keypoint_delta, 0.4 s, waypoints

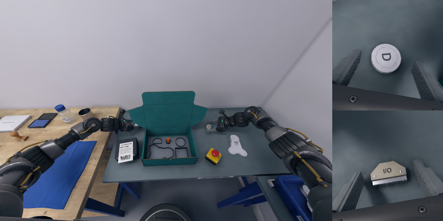R 324 653 513, -62 72 31, 45 0 90, 78. L -226 623 514, 47 67 57, 77 0 -64, 81. Base. Camera 1525, 0 69 72, 100 0 0

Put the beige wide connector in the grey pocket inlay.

R500500500516500532484500468 L500501499500498501500498501 B500500500
